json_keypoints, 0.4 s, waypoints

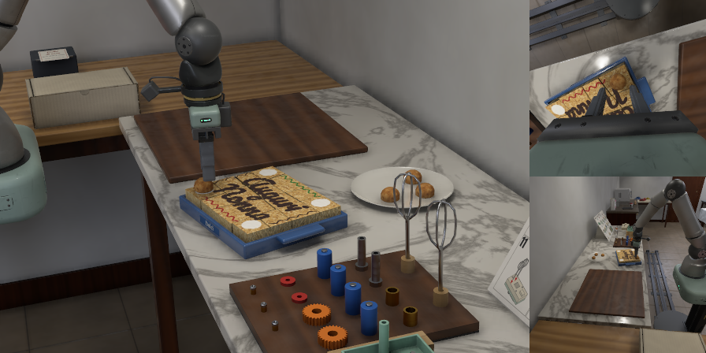R 410 -211 881, 0 0 -100, 17 99 0, 43. Base. Camera 112 -1575 1441, 26 89 -38, 95 -30 -5
{"arm": {"points": [410.0, -211.3, 1001.4, 404.3, -242.0, 881.3, 414.9, -180.2, 881.4]}, "base": [0.0, 0.0, 0.000]}

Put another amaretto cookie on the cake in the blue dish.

{"arm": {"points": [558.8, -254.5, 1013.5, 563.3, -284.6, 893.2, 559.3, -222.0, 893.7]}, "base": [0.0, -0.1, 0.000]}
